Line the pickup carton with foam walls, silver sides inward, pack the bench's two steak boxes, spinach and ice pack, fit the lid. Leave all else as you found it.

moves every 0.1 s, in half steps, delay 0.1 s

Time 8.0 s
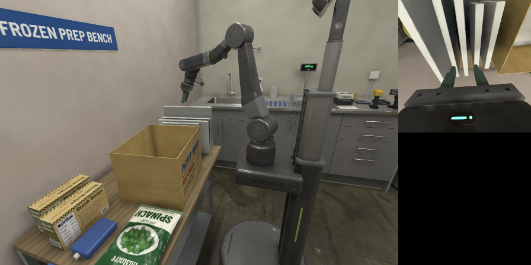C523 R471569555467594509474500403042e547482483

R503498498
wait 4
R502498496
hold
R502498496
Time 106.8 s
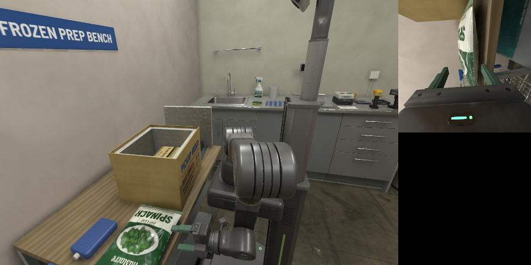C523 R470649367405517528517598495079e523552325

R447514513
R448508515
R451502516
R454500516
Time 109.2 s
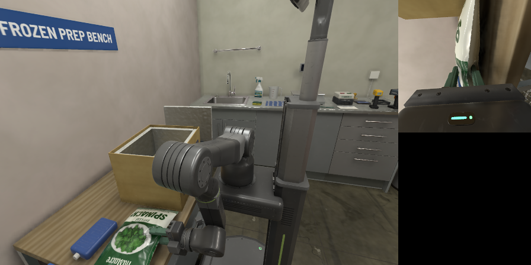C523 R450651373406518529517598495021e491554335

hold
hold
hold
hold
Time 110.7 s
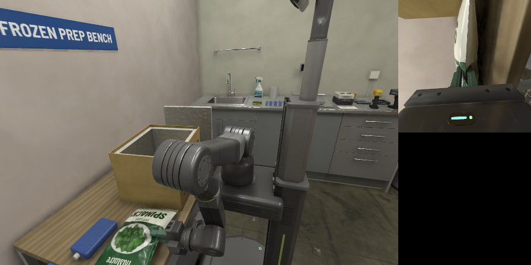C523 R450650373406520529519598495012e490551336

R476432510492500475500
R475426508491500473500
R475426508491500473500
R473424509492500472500
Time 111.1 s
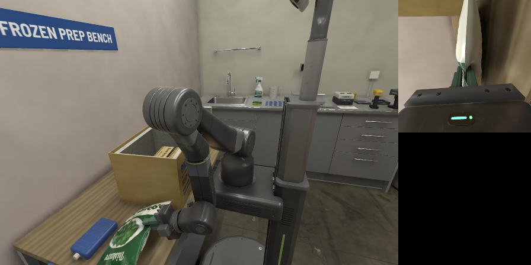C523 R445637374412539527537592488010e486524354

R471418511493500474497
R471412511492500475500
R471408511492500475500
R468402513492500475500
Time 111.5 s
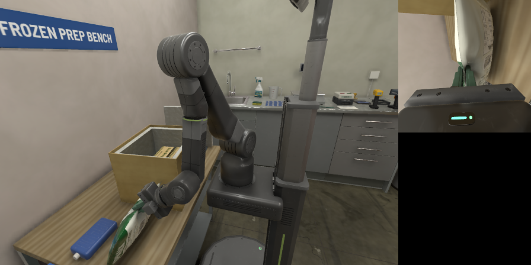C523 R438620376423559524556581483006e493498380

R467400511493500476500
R467400511493500476500
R469400510494500475500
R470398509494500478497
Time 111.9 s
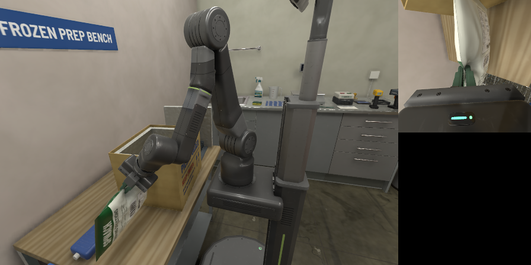C523 R430598379438576519573564477006e513482404

R471396511496500482500
R471392511497500483500
R471392511497498483507
R471392511496498482497
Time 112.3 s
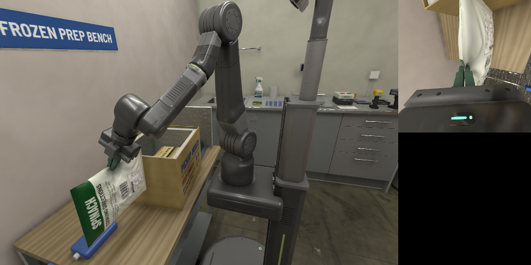C523 R423576381451586515582552475002e520479413

R470392512496500482500
R470392512494500483500
R471394518495500484500
R480404540495502484500
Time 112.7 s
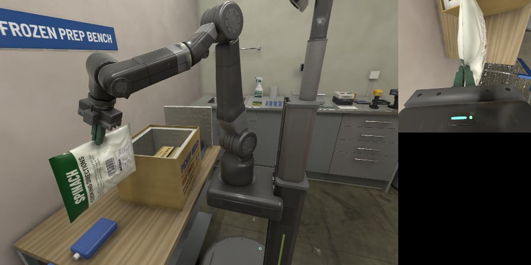C523 R417557383462592511588540473002e519479414

R490422565496506486500
R506454587496510490500
R517480600498510492507
R524494605499510494500
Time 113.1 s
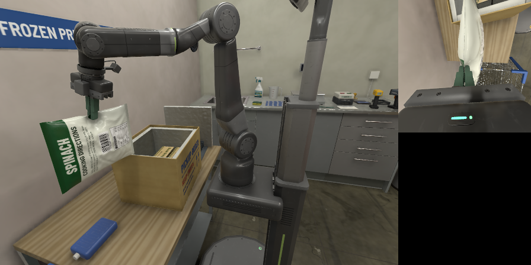C523 R414542395472596509590529469002e518478418

R524496605498512497500
R523498603498512497500
R523496603500510496500
R523496603499510494500
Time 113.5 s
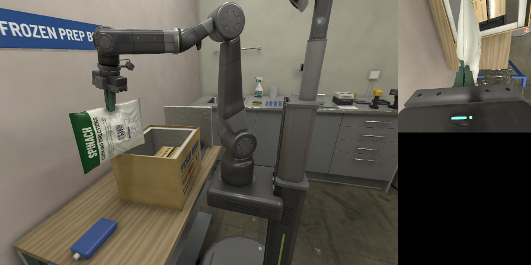C523 R419543420477597509589524460002e524477424

R524496605499510494500
R524496605500512496500
R523496603500512496500
R522496601498510497500
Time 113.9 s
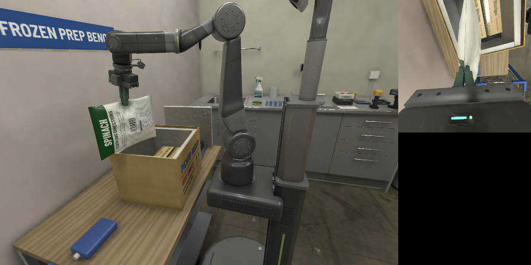C523 R423543440482598509586520454002e525477426

R522496601497510495500
R522494597499510494500
R521496588500510496500
R517496567501506497500
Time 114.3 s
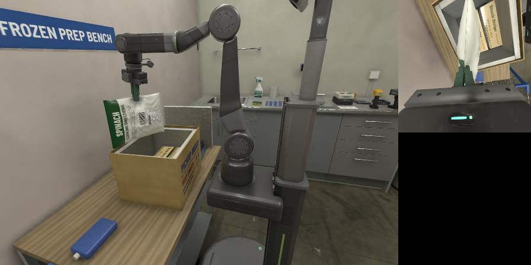C523 R427544462486599508583516447002e523477429

R514494546501504497500
R508492521
hold
hold
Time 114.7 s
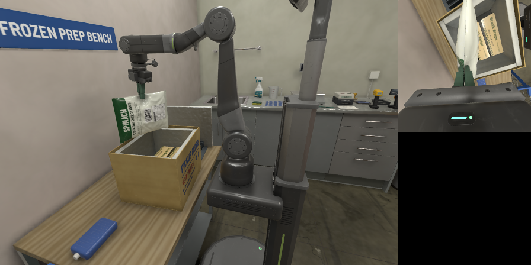C523 R429544473488599508582514444002e521478431

hold
hold
R503494498
hold
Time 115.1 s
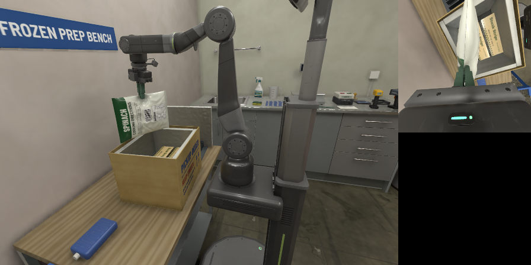C523 R429544473488599508582514444002e521478431

hold
R503494498
hold
hold
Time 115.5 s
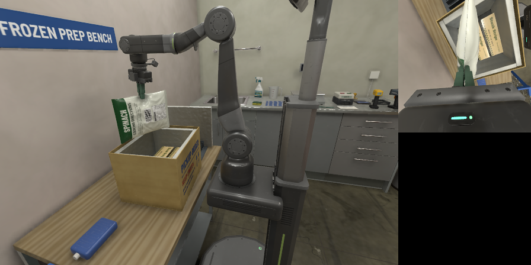C523 R429544473488599508582514444002e521478431

hold
hold
hold
R503512498
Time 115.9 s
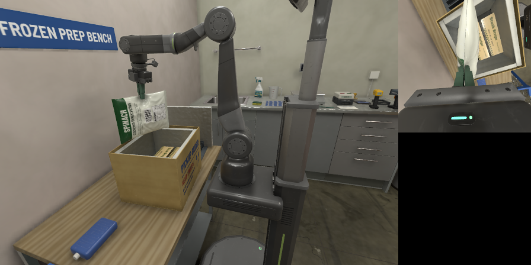C523 R429544473488599508582514444002e521478431

R503532498
R503550498499500498500
R502560499
R496562500499490498500
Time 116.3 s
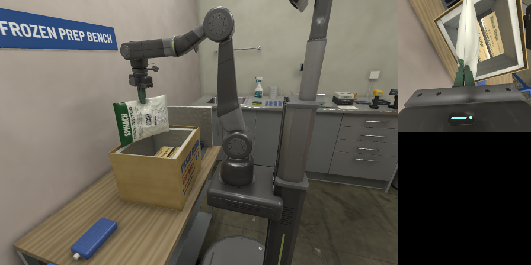C523 R429551472489599508582514444002e520478432

R488556500498476497500
R482552502497468495500
R479554504497466495500
R482556504497468495500
